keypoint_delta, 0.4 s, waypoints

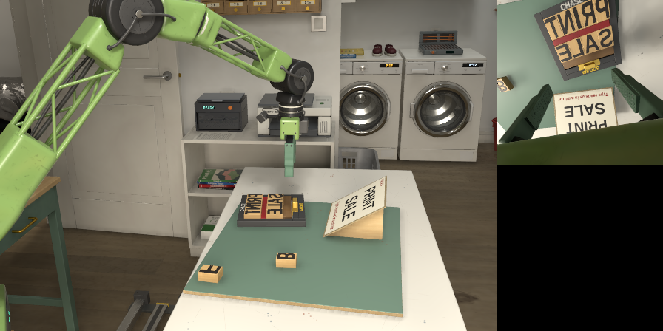R 95 490 1402, -2 100 1, 13 -1 99, 104. Base. Camera 651, -1 33 94, 100 3 0

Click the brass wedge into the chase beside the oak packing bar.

R498499501506500499505500499 B500500500
